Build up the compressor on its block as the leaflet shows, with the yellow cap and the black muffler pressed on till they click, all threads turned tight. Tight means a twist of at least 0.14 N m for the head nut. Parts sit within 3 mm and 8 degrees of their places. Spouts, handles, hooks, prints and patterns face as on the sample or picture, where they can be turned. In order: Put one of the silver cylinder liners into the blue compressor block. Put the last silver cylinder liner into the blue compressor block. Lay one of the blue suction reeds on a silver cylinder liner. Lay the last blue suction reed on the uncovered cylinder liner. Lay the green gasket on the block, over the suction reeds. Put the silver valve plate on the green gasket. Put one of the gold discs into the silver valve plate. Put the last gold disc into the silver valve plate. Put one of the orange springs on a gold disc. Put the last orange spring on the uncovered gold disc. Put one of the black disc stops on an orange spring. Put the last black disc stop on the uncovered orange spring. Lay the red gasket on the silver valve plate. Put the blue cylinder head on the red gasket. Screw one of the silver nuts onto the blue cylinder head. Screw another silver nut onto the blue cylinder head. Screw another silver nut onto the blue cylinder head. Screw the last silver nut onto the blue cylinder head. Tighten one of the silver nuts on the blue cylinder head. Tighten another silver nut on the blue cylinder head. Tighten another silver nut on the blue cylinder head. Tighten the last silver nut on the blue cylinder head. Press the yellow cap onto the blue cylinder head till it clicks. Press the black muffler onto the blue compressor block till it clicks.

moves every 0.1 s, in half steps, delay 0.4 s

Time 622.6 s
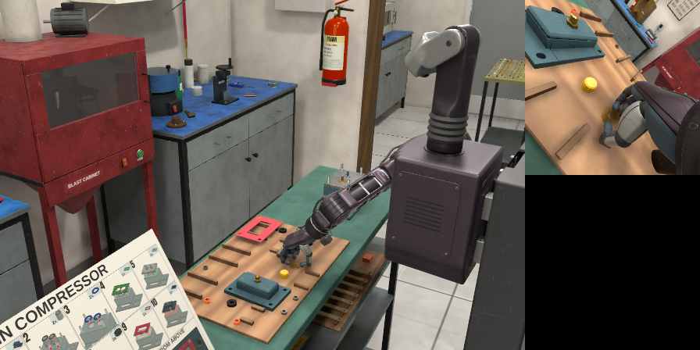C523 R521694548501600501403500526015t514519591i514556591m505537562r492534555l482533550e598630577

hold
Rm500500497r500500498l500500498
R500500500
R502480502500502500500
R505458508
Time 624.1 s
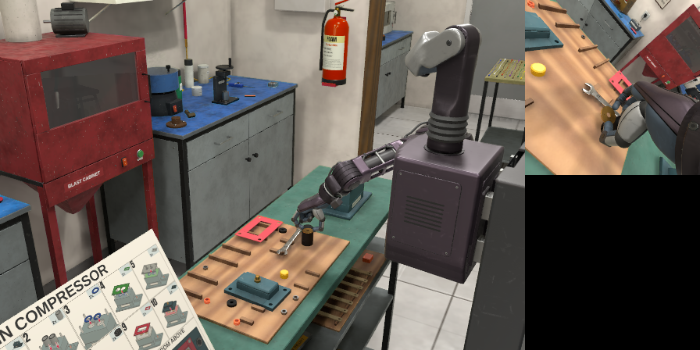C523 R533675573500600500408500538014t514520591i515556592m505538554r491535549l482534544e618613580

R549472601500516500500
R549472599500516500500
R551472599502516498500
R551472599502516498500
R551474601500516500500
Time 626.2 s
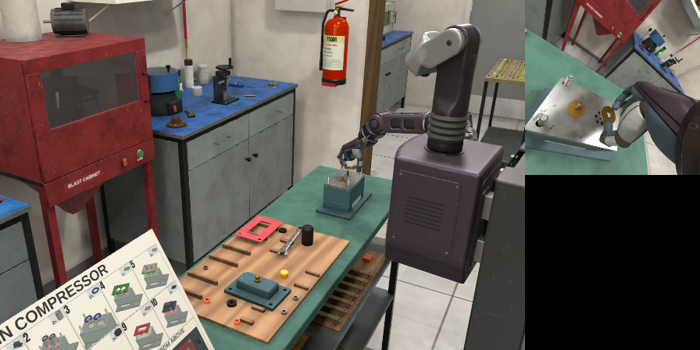C523 R571663648501600500430501571014t514520591i515556592m505538554r491535549l482534544e625605579

hold
R498504498
R498508500
R498510502498500502500
R498510502
R498510500
R498510498
R500512496
R500512496
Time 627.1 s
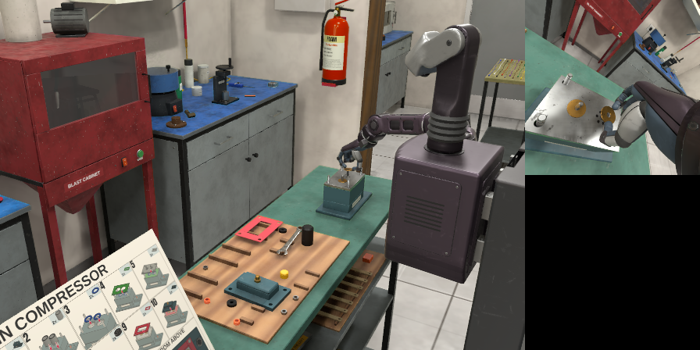C523 R570665648500600499430501571014t514520591i515556592m505538554r491535549l482534544e624606579

R500510496
R500510496
R500510496
R500508498t500502499i500497498
R500504498t500501500i500499500
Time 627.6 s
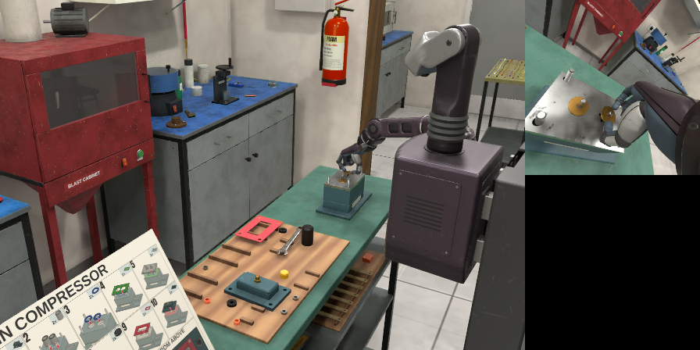C523 R570669648500600499430501571014t514520591i515556592m505538554r491535549l482534544e623607579

Rt500498500i500502500
Rt500496500i500504500
Rt499495500i499506500
Rm500499504r500499503l500499502
Rt500499500m500500505r500499504l501498503
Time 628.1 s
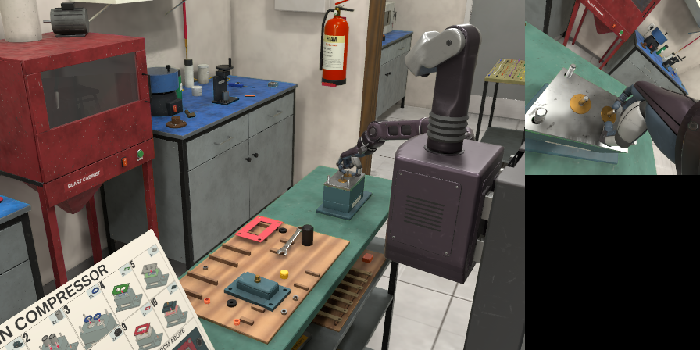C523 R570670648500600499430500571014t514520591i514557592m505538554r491535549l482534544e622608579

Rm500500505r500500503l500499504
Rm500500504r500500502
Rm500499503r500500502l500500502
Rm500499503r500499502
Rr500500502l501500502
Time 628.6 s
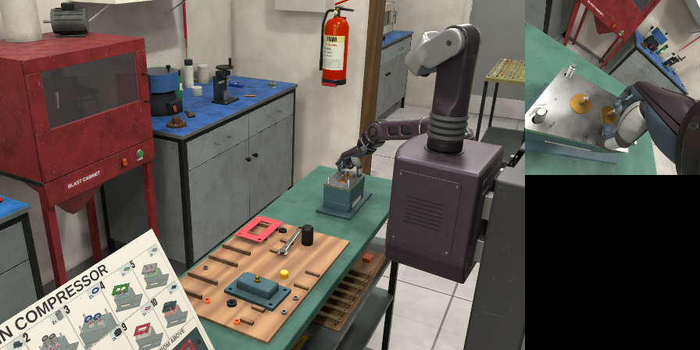C523 R570671648500600499430501571021t513516591i514563592m505537558r491534552l482532547e622608579

Rm500500501r500500502
R500496496
R498478496500498500500
R495456492t501504500i501496500
R482452475500494500500t500503499i500497499
R467464450500490500500i500498500
R449480425500486498500i500498499
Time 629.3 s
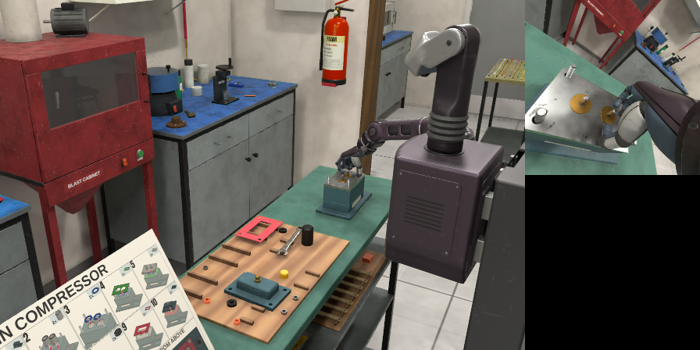C523 R570670648500600499430501571021t513516591i514563592m505536562r492534555l482533550e623608579

R436490410500482500500i500498500
R429498403500480500500
R431504402500480500500t501501500
R431508402498480500500i500498500
R431512402498478500500t501502500i500500501
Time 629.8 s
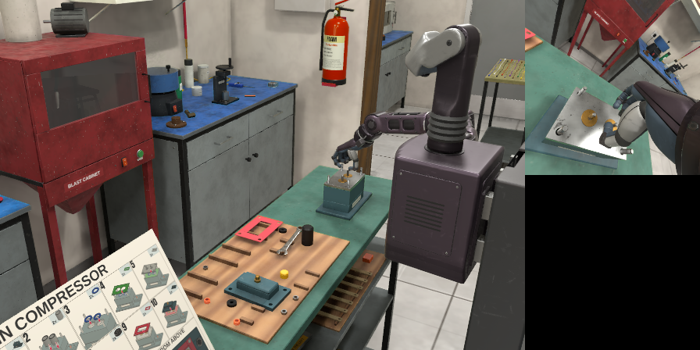C523 R563662638501600500424501565016t514519590i514559591m505536562r492534555l482533550e628604578

R429514403498478500500
R431516404500480500500i500501500e469508510
R431516404500480500500e465508510
R431516404500480500500e459512511
R431516404498480500500e449514511
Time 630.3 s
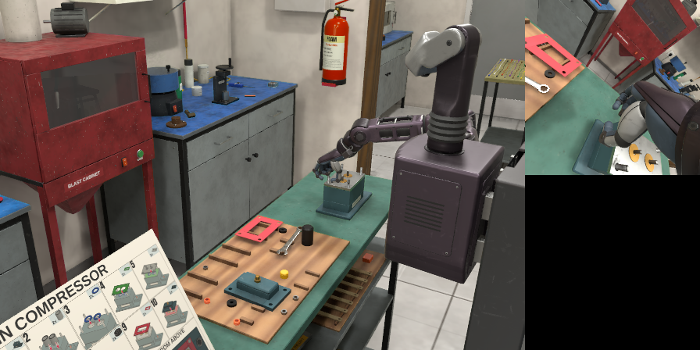C523 R545664614501600500414501551013t514521590i514557592m505536562r492534555l482533550e625606578

R431516404500480500500e445518510
R431514404500480500500
R431516402500480500500
R431518404500480500500
R431516404500480500500
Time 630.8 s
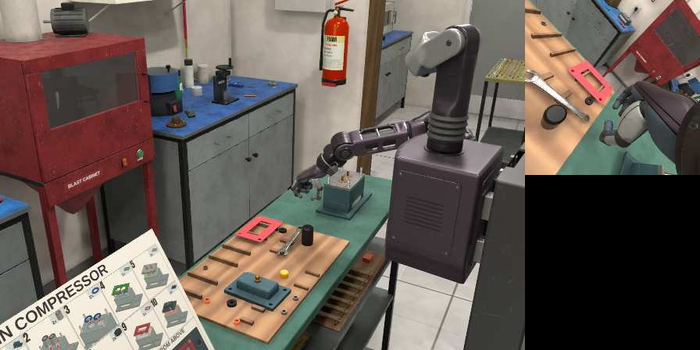C523 R528668591501600499406501535013t515521590i514558592m505536562r492534555l482533550e613609581

R433516404500480500500
R433516404500480500500e415522488
R431516404500480500500
R431514404500480502500
R433516404500480502500
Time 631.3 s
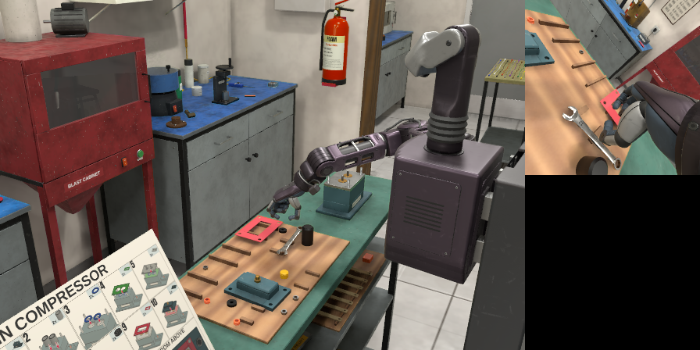C523 R511672567501600500402501518013t515521590i514558592m505536562r492534555l482533550e595616581

R433516404500480500500
R433516404500480500500e411516458
R431516402500480500500
R431516404500480502500
R433516404500480502500
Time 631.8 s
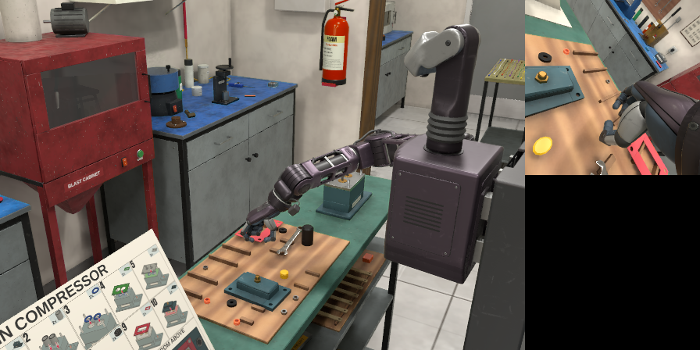C523 R494676544501600500400501501013t515521590i514558592m505536562r492534555l482533550e573622575

R436514408500480500500
R440512414500482500500
R451510431500486502500e446502445
R467508450500490502500
R482504473
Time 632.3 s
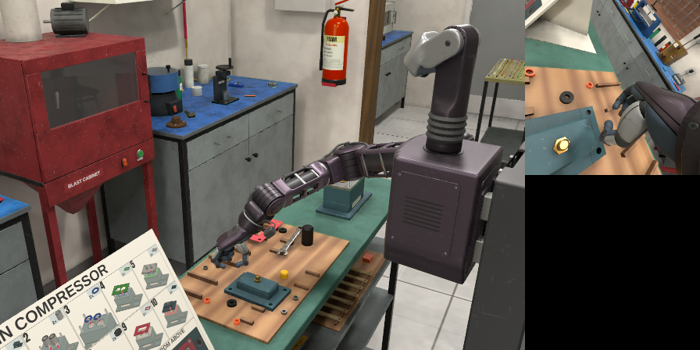C523 R476681520501600500401501483013t515521590i514558592m505536562r492534555l482533550e552626560

R495500488
hold
hold
hold
hold
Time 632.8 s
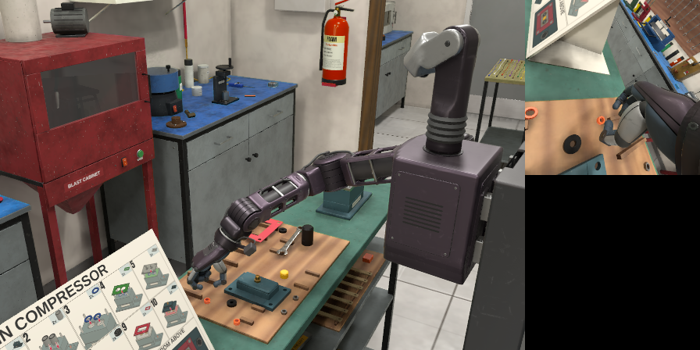C523 R467683507501600501403501474013t515521590i514558592m505536562r492534555l482533550e543627551

hold
R502500498
hold
hold
R502498500
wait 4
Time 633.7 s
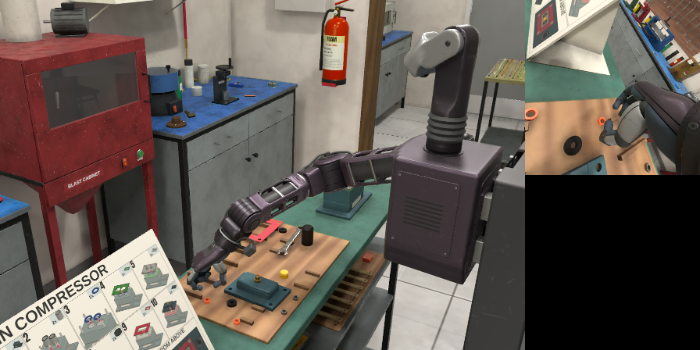C523 R467683507501600500403501474013t515521590i514558592m505536562r492534555l482533550e543627552

R496520500
R492538503
R494546502
R496538502
R500532500
R502526498
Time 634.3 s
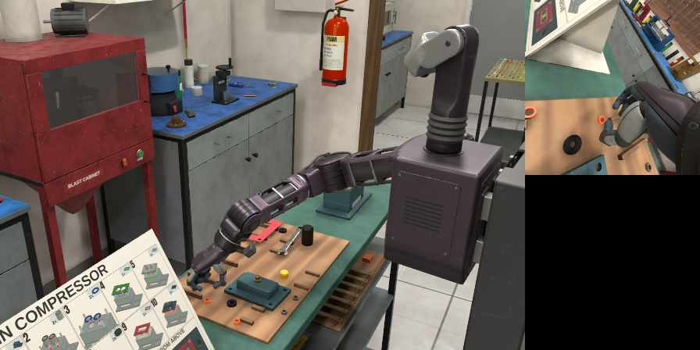C523 R466686508501600500403501474013t515521590i514558592m505536562r492534555l482533550e543629550

R502516498
hold
hold
Rt500504500i500496501
hold
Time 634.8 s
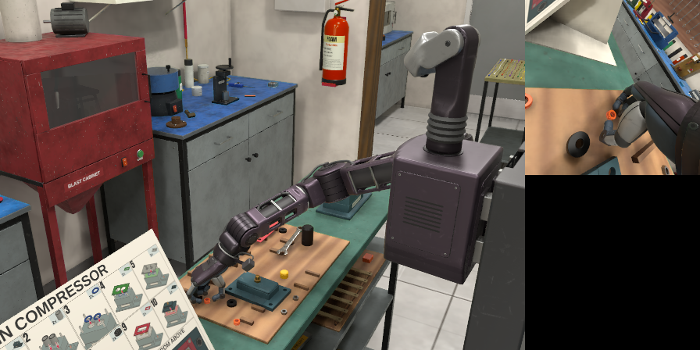C523 R466694508501600500403501474013t515521590i514558591m505536562r492534555l482533550e544632548

hold
Rt500503501i500496501
Ri500496501
Rt500502500i500496501
Rt500497500i501496501
Rt500498499i500499500
Rt500502499i500498499m500500499r500500499l500500499
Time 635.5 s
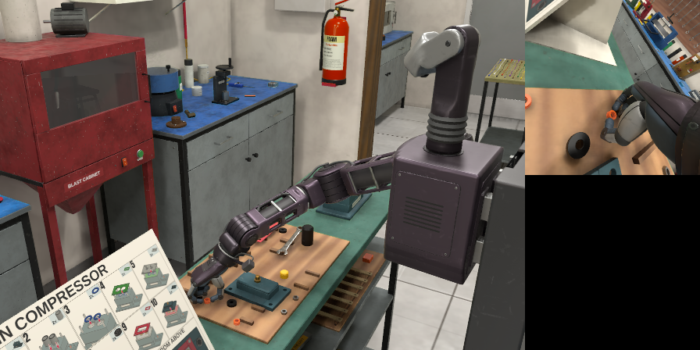C523 R466694508501600500403501474006t515526590i515553591m505536562r492534555l482533550e544632548

Rt500505498i500497498m500500497r500500497l500500498
hold
Rm500500497l501500498
Ri500497500m500500497r500500498l501500498
Rr500500498
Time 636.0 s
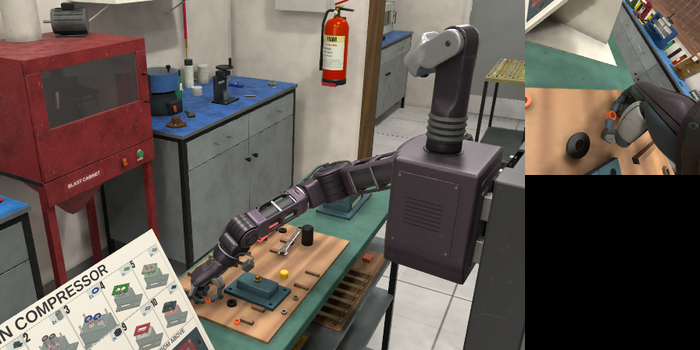C523 R466694508501600500403501474005t515525590i515550591m505536562r492534555l482533550e544633548

Rm500500497r500500498l500500498
hold
R502490500i501496499m500500498r500501498l500501498
R504468502
R513452515
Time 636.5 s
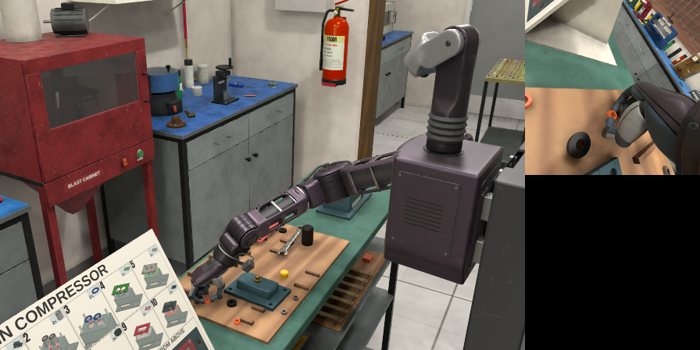C523 R466694508501600500403501474004t514527590i515550591m505536557r492534551l483533547e544633548

R531452538500504500500t501504499m500501499r500501499l500501499e525470550
R548462563500508500500e546472565
R562470580500510500500e565476574
R570476589500510498500
R572478591500510498500
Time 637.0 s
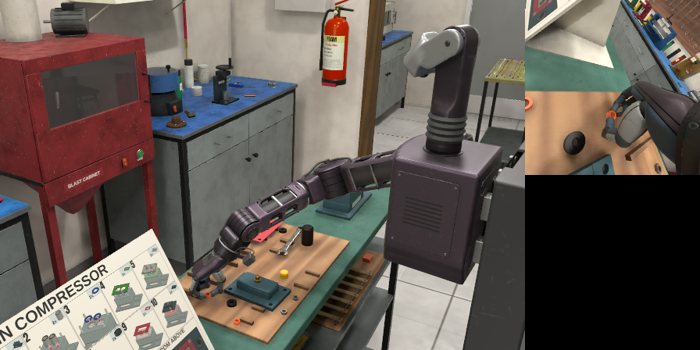C523 R467688510501600500403501474004t514526590i516549591m505536555r492534549l482534545e546629554

R570480591500510500500
R570482591500512500500
R570482589500512498500
R570480591500510498500e587468540
R568480592500510500500e588464534
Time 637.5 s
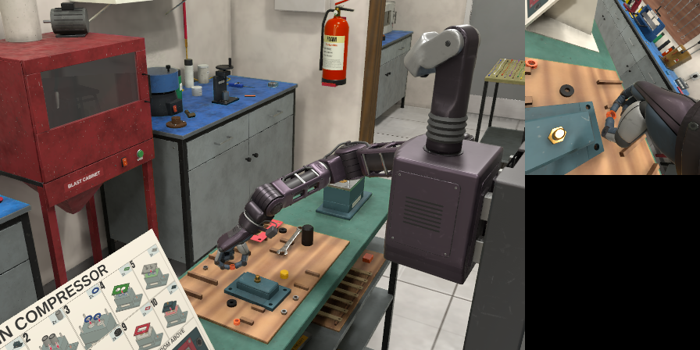C523 R483681532501600500401501483004t515527590i516549591m505537554r492535549l482534544e565624571

R570482591500510500500
R570482589500512498500
R570482589502512498500
R568480592502510500500
R570480591500510500500
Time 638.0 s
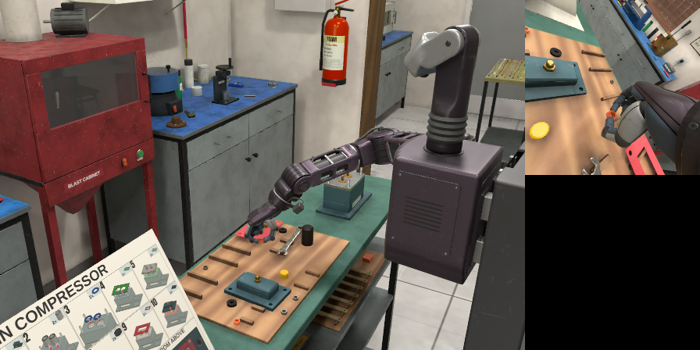C523 R501676555500600500400500492004t515527590i516549591m505537554r492535549l482534544e588617580

R570480591500512500500
R568480592500512500500
R568482592500510500500
R568482592500510498500
R570480591502512498500
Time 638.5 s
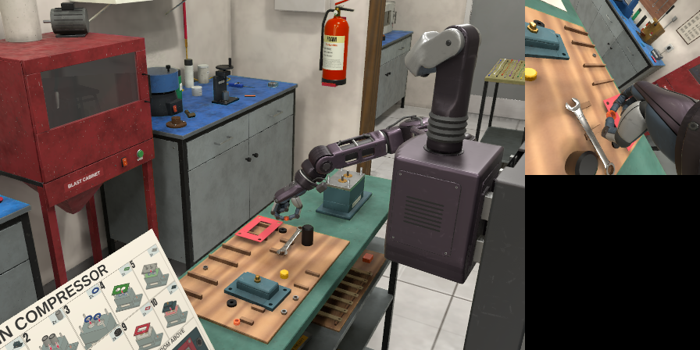C523 R519672578501600500400501502004t515527590i516549591m505537554r492535549l482534544e608610582

R570480591502512500500
R570480591500510500500
R570482591500510500500i501495498
R568482592502512500500e512488499
R568482590502512498500
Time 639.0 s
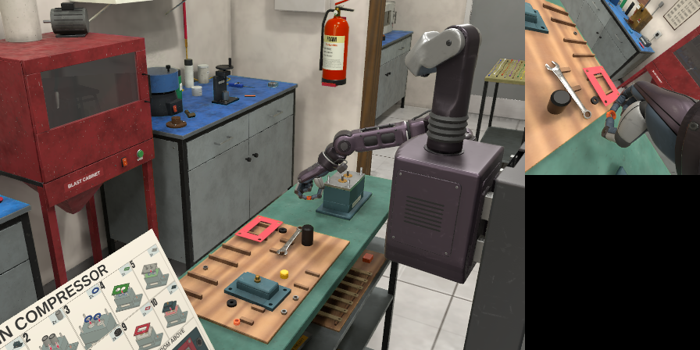C523 R535667600501600500401501511004t515527590i516549591m505537554r492535549l482534544e619607580

R566484586502510498500
R562490580500508500500
R548500563500508500500
R531510540
R513512519
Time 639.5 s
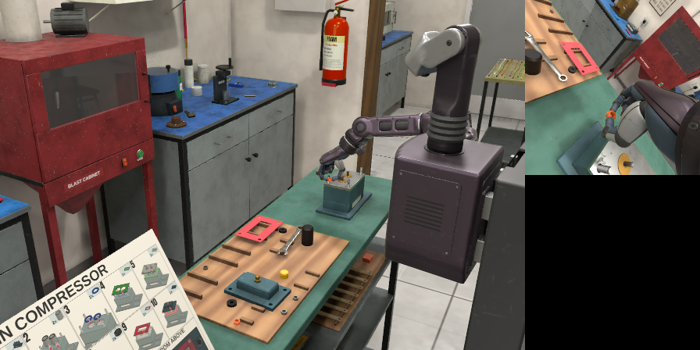C523 R554662626501600500402501521004t515526590i516549591m505537554r492535549l482534544e624605579

hold
R500502498502502500500
hold
hold
hold
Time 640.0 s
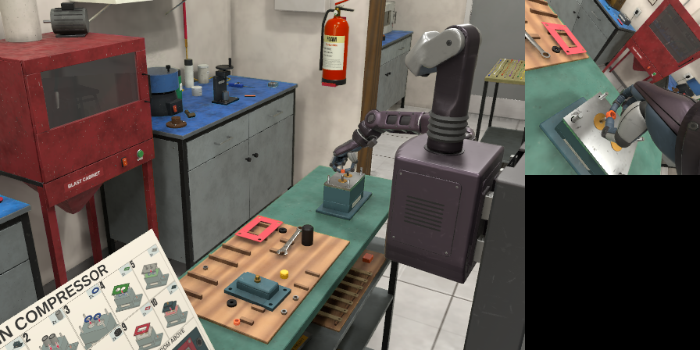C523 R564664638501600499403501525004t515526590i516549591m505537554r492535549l482534544e621606580

hold
hold
R498498496
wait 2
Rt501504499i500496497
hold
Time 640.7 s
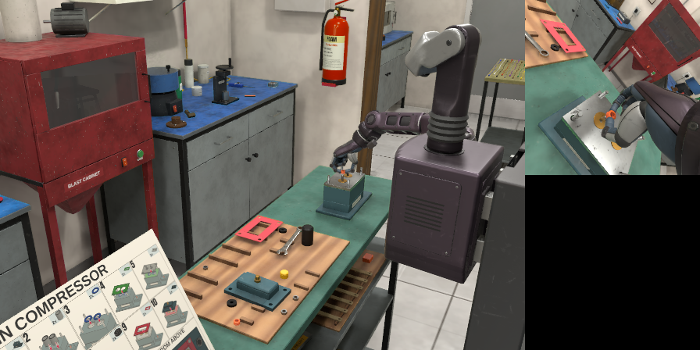C523 R563664638501600500403501526004t515526590i516549591m505537554r492535549l482534544e622606580

hold
hold
hold
hold
hold
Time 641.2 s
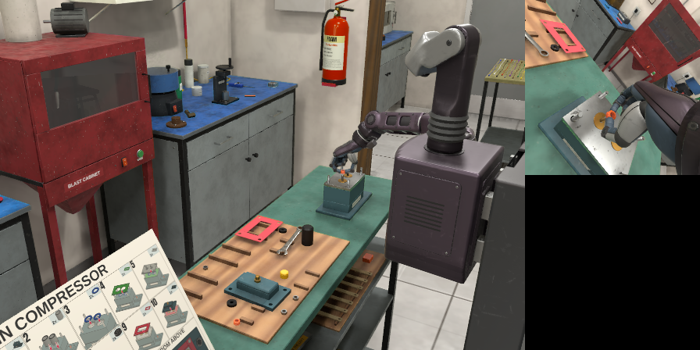C523 R563664638501600500404501526004t515526590i516549591m505537554r492535549l482534544e622606580

hold
R500502498
R500508498
R500510498
R500510496
R500510496
R500512496
R500512498500500498500
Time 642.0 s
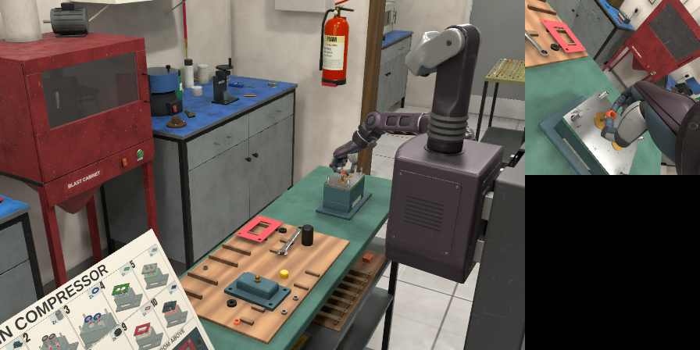C523 R563665638501600500404501526004t515526590i516549591m505537554r492535549l482534544e621607580

R500510498
R500510498
R500510498t500503499i500497498
Rt500501500i500499500
R500502496t500499500i500501500
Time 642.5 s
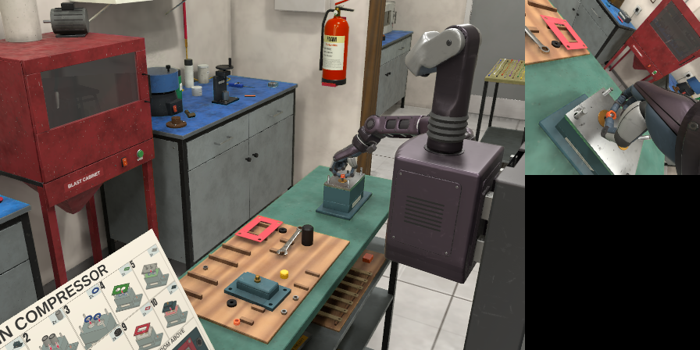C523 R563668638501600500403501526004t515526590i516549591m505537554r492535549l482534544e620608580

Rt500497500i500503500
Rt500496500i500504500
hold
Rt500499500i500503500m500499503r500500502l500499502
Rt499501500i499502500m500500505l500498503
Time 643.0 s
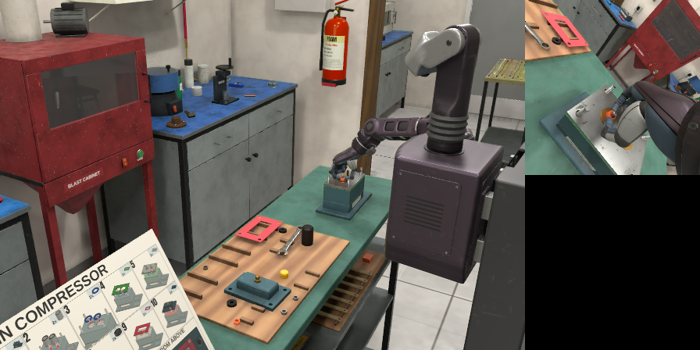C523 R563670638502600500403502526006t515525591i515550591m505537554r492535549l482534544e620609580

Rm500500505r500498503l500499504
Rm500500505r500498503
Rr500498503l500500503
Rr500500502
R500488496m500500501
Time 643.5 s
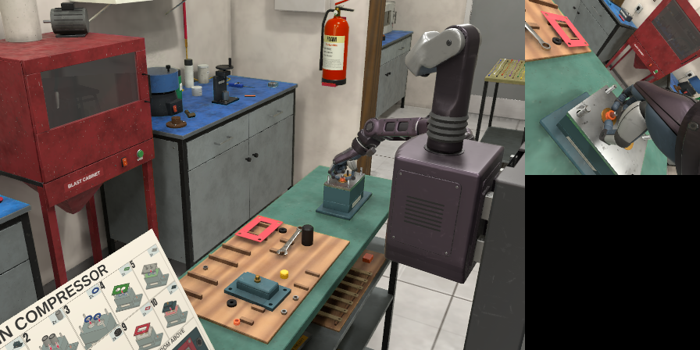C523 R564670638502600500403502526010t515523591i515555591m505537558r492535550l482533546e620609580

R498464494r500500501
R491450481t500498500i500503500m500500501r500500501
R477458451500502500500
R463478422500504500500t500498500r500501501
R451494403
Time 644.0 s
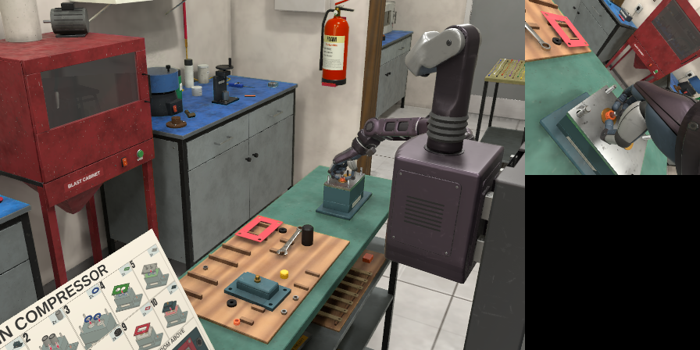C523 R563669637502600500404502526010t514523591i515555591m505536562r492533554l482533550e621608580

R445504395500504502500
R443510392498506502500
R443514392498506500500
R442514390498506500500
R443514392498506500500e479502509
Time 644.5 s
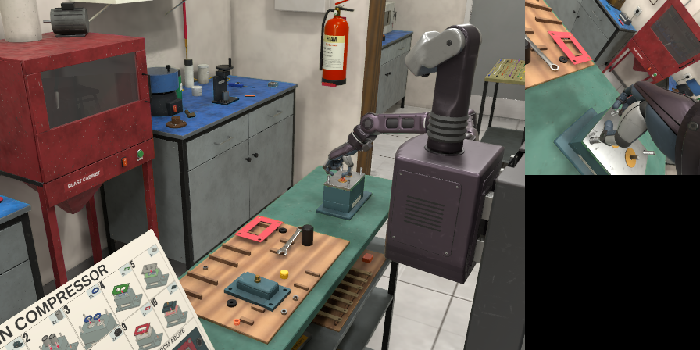C523 R556662622502600500404502528013t514521591i515558591m505536562r492534555l482533550e629604577

R445514393498506500500
R443514394500506500500
R445514391500506500500
R445514391500506502500
R445514391
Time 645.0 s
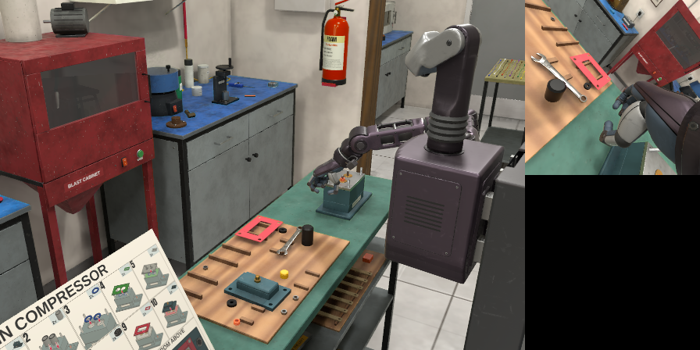C523 R541666595502600500406502533013t514521591i515558591m505536562r492534555l482533550e626605578

R445514393498506500500
R443514394500506500500e406536504
R443514392500506500500e396538497
R443514392500504500500e391540487
R445514391500506500500e386536480
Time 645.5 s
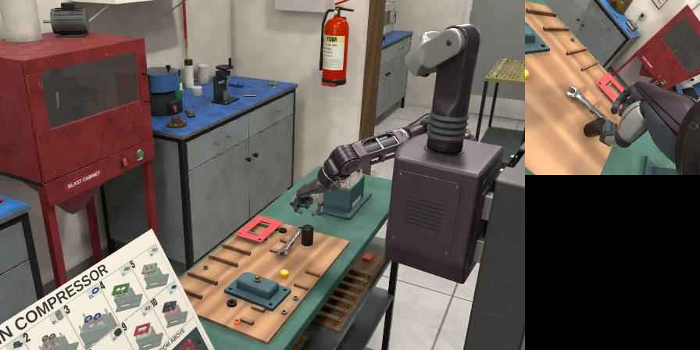C523 R528669569501600500407501537013t514521591i515558591m505536562r492534555l482533550e610612581

R447514391500506500500e376516472
R445514391500506500500e365494463
R445514393500504500500e361466453
R445514393500504500500e355446438
R447514393500506500500e362446421
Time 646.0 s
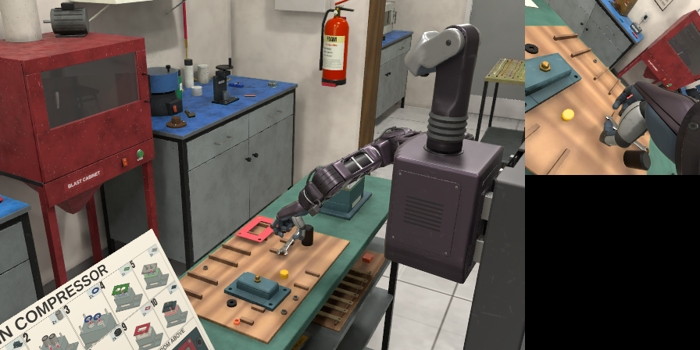C523 R513673542501600500409501542013t514521591i515558591m505536562r492534555l482533550e581621578

R447516391500506500500e375460406
R444516389500506500500e391468397
R447518393e404470386
R449518399500504502500
R456516413500504502500
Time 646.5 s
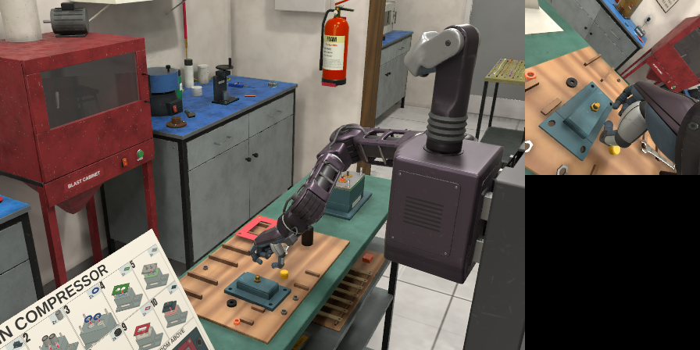C523 R499677516501600500411501546013t514521591i515558591m505536562r492534555l482533550e546611561

R469512434498504500500
R481506459
R493502482
hold
R502500498
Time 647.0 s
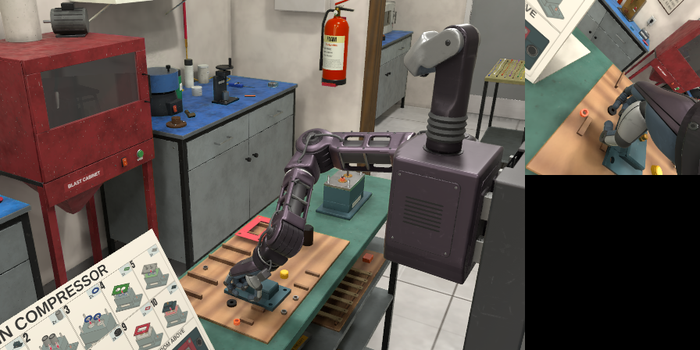C523 R487682492501600500413501550013t514521591i515558591m505536562r492534555l482533550e530611537

hold
hold
hold
hold
hold
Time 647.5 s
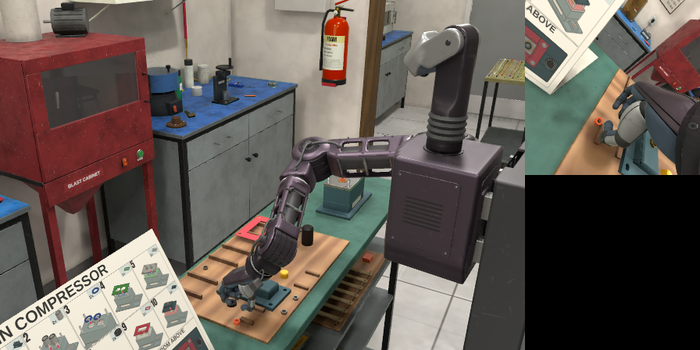C523 R485682488501600499413501550013t514521591i515558591m505536562r492534555l482533550e529612535

hold
R500520502
R500540504502500500500e508540499
R500548504e512552499
R502540502e514550501
R502532500e512540499
R502526498e510532497
R500516498
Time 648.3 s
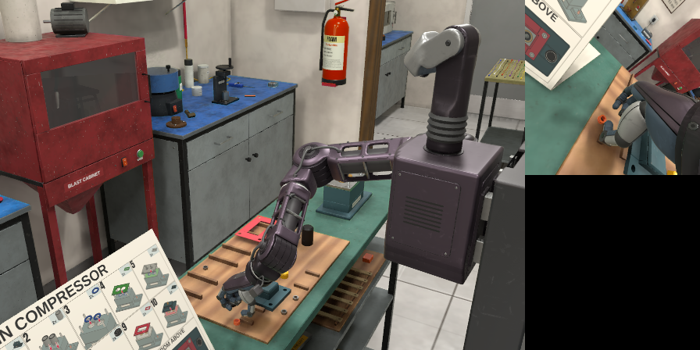C523 R485689489501600500413501550013t514521591i515558591m505536562r492534555l482533550e530618535

hold
hold
Rt500505500i500496501
hold
Ri500496501
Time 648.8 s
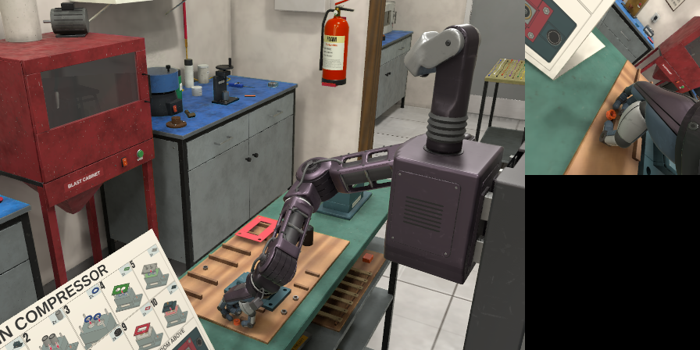C523 R485694489501600500413501550013t514521590i515558591m505536562r492534555l482533550e532624535

Ri500496501
Ri500496501
Rt500502500i501496501
Rt500497500i501495501
Rt500499500i500499500
Rt500502499i500498499m500500498r500500499l501500499
